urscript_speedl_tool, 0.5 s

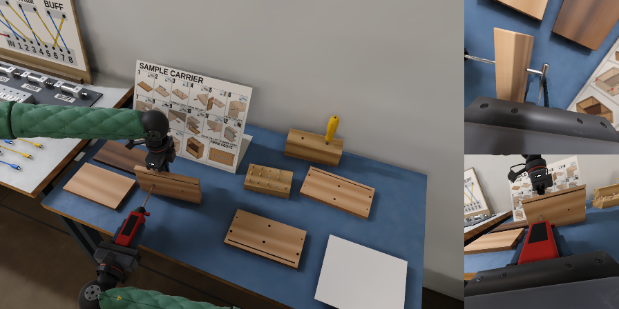R -286 878 471, 26 0 97, 97 0 -26, 42. L -218 869 659, 0 100 -3, 25 3 97, 11. Base. Camera 931, 0 76 65, 100 0 0

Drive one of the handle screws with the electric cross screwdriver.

speedl(in_tool([-0.001, 0.000, 0.001, 0.00, 0.00, 0.00]), a=5) # right
rq_move(181) # right
speedl(in_tool([0.000, 0.000, 0.000, 0.00, 0.00, 0.00]), a=5) # left
rq_move(255) # left
set_base([0.000, 0.000, 0.000])
